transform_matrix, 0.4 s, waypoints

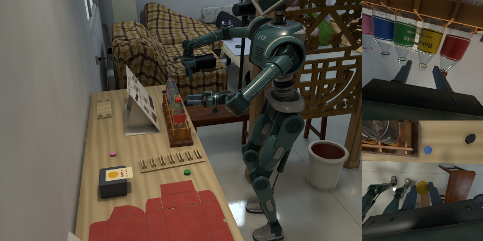R 472 -329 169, 1 0 -100, 41 -91 1, 30. L 482 72 203, 100 -9 -1, 9 100 -1, 54. Base. Camera 522 1696 971, 1 -88 -48, -100 2 -4
right matrix: 0.911 0.413 0.013 0.472 0.413 -0.911 -0.003 -0.329 0.010 0.008 -1.000 0.169; gripper: 0.030
left matrix: -0.006 0.085 0.996 0.482 -0.006 0.996 -0.085 0.072 -1.000 -0.006 -0.005 0.203; gripper: 0.054
base: 0.000 0.000 0.000

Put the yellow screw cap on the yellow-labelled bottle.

right matrix: 0.474 0.881 0.006 0.473 0.881 -0.474 -0.001 -0.235 0.002 0.006 -1.000 0.213; gripper: 0.000
left matrix: -0.005 -0.113 0.994 0.494 -0.003 0.994 0.113 0.062 -1.000 -0.002 -0.005 0.201
